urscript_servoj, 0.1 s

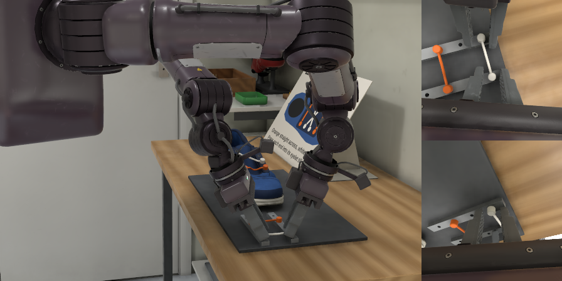R joints 93 39 -118 83 -66 26 -6, 472 -204 33, -27 23 -94, -64 -77 0, 24. L joints 87 -8 -113 91 -50 -29 -36, 416 -184 32, 39 -31 -87, -64 -77 0, 24. Torso joints 722. Base. Camera -234 -967 474, 54 80 -25, 83 -56 1
servoj([1.6282, 0.6755, -2.0665, 1.4442, -1.1552, 0.4548, -0.1085]) # right
rq_move(200) # right
servoj([1.5151, -0.1343, -1.9761, 1.5826, -0.8767, -0.5032, -0.6299]) # left
rq_move(200) # left
set_torso([0.722])
set_base([0.000, 0.000, 0.0000])

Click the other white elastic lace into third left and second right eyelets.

rq_move(255) # right
servoj([1.5151, -0.1356, -1.9753, 1.5809, -0.8777, -0.5021, -0.6296]) # left
rq_move(255) # left
set_base([0.000, 0.000, 0.0001])
